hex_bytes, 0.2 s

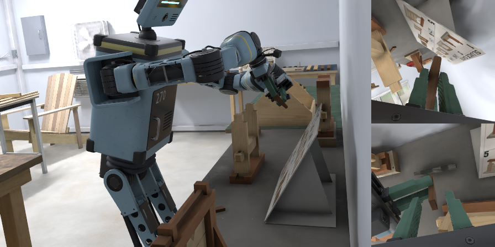R 314 262 1623, 42 90 9, -27 22 -94, 38. L 344 306 1636, -9 40 -91, 70 -62 -35, 16. Base. Camera 561, -2 22 98, 100 9 0

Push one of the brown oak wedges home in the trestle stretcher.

8037FF87D800800800A81800800800800800800E40800800800
